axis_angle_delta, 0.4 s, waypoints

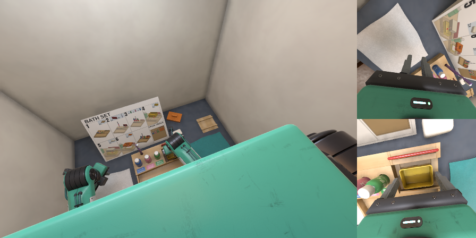R 416 -108 59, 18 2 -98, 4 -100 -1, 99. L 375 255 158, 21 0 -98, 70 -69 15, 26. Base. Head -21 57. Camera 117 -25 888, 51 -20 -84, -36 -93 0

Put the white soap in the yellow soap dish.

right position: 4.0 0.0 4.8; rotation: 0.09 -0.07 0.99 18.6
left position: 0.0 0.0 0.0
base: 0.0 0.0 0.0
